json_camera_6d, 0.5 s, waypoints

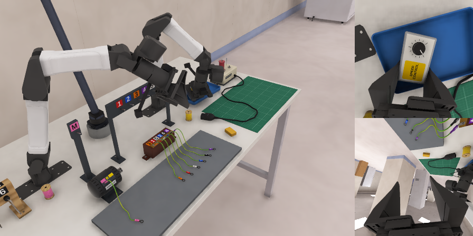R 9 -45 941, 79 40 47, -46 -13 88, 75. L 83 -124 1413, -7 62 78, 95 -21 25, 56. Camera 1514, -5 -83 -56
{"right": {"position": [0.009, -0.045, 0.941], "rotation": [-0.413, 0.908, -0.077, -0.458, -0.134, 0.879], "gripper": 0.075}, "left": {"position": [0.083, -0.124, 1.413], "rotation": [-0.314, -0.759, 0.570, 0.947, -0.206, 0.247], "gripper": 0.056}}

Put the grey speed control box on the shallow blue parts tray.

{"right": {"position": [0.009, -0.045, 0.941], "rotation": [-0.413, 0.908, -0.077, -0.458, -0.134, 0.879], "gripper": 0.075}, "left": {"position": [0.081, -0.123, 1.416], "rotation": [-0.311, -0.766, 0.563, 0.947, -0.204, 0.247], "gripper": 0.075}}
